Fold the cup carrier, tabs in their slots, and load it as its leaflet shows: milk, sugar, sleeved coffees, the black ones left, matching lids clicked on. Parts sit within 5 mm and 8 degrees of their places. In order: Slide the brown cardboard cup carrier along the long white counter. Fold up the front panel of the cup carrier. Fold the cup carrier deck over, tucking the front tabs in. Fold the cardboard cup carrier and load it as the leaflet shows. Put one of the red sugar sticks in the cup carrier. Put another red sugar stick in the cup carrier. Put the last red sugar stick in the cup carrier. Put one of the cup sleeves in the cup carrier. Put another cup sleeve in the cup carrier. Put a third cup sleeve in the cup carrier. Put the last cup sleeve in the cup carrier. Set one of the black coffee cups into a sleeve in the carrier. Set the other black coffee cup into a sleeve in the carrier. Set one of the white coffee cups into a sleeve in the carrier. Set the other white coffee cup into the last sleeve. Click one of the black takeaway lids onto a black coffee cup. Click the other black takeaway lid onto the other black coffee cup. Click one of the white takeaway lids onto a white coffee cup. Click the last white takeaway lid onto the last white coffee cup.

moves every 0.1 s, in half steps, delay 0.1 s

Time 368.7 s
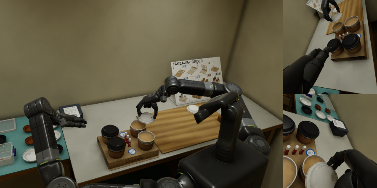C531 R522692518500600500404500527064t516508624i524587625m506586625r490541562l478540556e624653518 L438679451500600500448500415030t556396575i526357596m504347602r482355597l460377585e456668374

R465510491
R486510497
R497504497
hold
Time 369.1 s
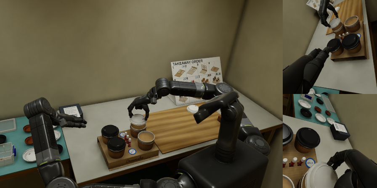C531 R513694516500600500404500527064t516508624i524587625m506586625r490541562l478540556e615654517 L438679451500600500448500415030t556396575i526357596m504347602r482355597l460377585e455668374

hold
hold
hold
R504498501
R507496502
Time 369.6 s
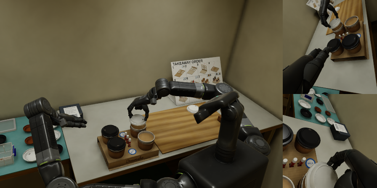C531 R513695516500600500404500527064t516508624i524587625m506586625r490541562l478540556e615654517 L438679451500600500448500415030t556396575i526357596m504347602r482355597l460377585e456668374

hold
hold
hold
R506510498
R507522495
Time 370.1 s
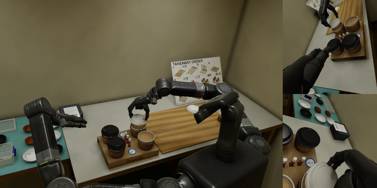C531 R513694516500600500404500527064t516508624i524587625m506586625r490541562l478540556e615654517 L438679451500600500448500415030t556396575i526357596m504347602r482355597l460377585e455668374

R508530497
R506526498
R504520499e498502501
R502514499e496498499
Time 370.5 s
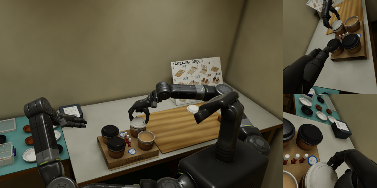C531 R514700515500600500404500527064t516508624i524587625m506586625r490541562l478540556e616656517 L438679451500600500448500415030t556396575i526357596m504347602r482355597l460377585e455668374

R502512499e494504500
R502514499500500500500
R504516499t499504500i499497500m500497499
R504522499
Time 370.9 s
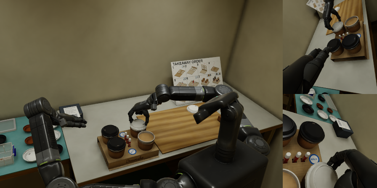C531 R514702515500600500404500527063t516508624i524586625m506586625r490541562l478540556e616657517 L438679451500600500448500415030t556396575i526357596m504347602r482355597l460377585e455668374

R504530499
R504536501
R504536501
hold
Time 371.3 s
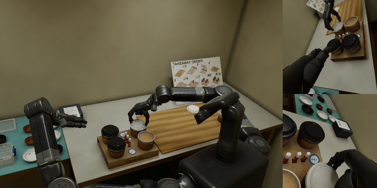C531 R514703515498600500404498528064t514507624i523586625m506585624r490541562l478540556e616658518 L438679450500600500447500415030t556396575i526357596m504347602r482355597l460377585e455668374

hold
R506518500t501503500i500499500m500499500
R507500502t500501500i500501500m500501500
R513486508t500498500
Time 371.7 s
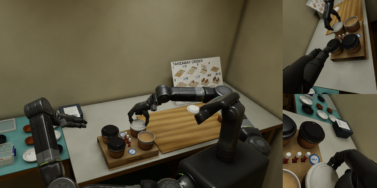C531 R514703515499600500404499528064t514507624i523586625m506585624r490541562l478540556e616658518 L438679450500600500447500415030t556396575i526357596m504347602r482355597l460377585e455668374

R525476516t500497500i500501500m500501500
R546474532t500497500i500502500m500502500
R562480548500502500500t500496500i500503500m500503500e555496506
R576492562t500492500i500508500m500509500r500500502l500500501e566504506
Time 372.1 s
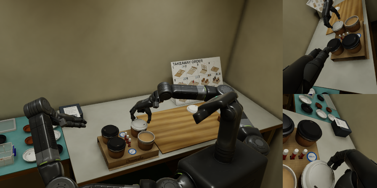C531 R518700519500600500404500527067t514505624i523588625m506586624r490541562l478540556e620657518 L438679451500600500447500415030t556396575i526357596m504347602r482355597l460377585e455668374

R580500567500502500500t500492500i500509500m500510500l500500502e572510504
R585508571500502500500i500506500m500508500r500499503l501499502e571516502
R585510571500502500500m500503501r500500502l501499502
R585510571500502500500t501500501r500500502
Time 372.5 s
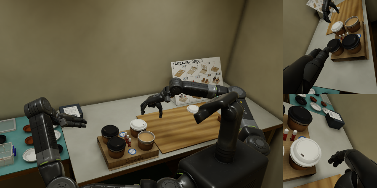C531 R533700532500600500404500529085t514496624i524597625m506597624r490541564l478539558e635659519 L438679451500600500448500415030t556396575i526357596m504347602r482355597l460377585e455668374

R585510571500502500500l500500501
R587510571500504500500
R585510571e554510489
R585510569
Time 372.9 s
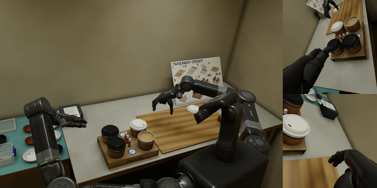C531 R550702547500600500405500531086t515496625i524597625m506597625r490541566l479539559e648663518 L438679451500600500448500415030t556396575i526357596m504347602r482355597l460377585e455668374

R585510571500502500500
R585512571
R585510571500504500500
R585510569
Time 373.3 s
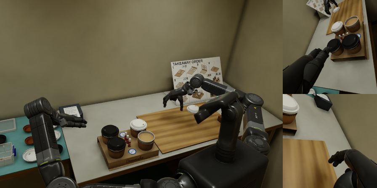C531 R567705562499600500405499532086t515496625i524597625m506597625r490541566l478539559e657666516 L438679451500600500448500415030t556396575i526357596m504347602r482355597l460377585e455668374

R585508569502502499500e517506494
R585510569502502499500e506504500
R585510569e501504502
R583514570500502500500
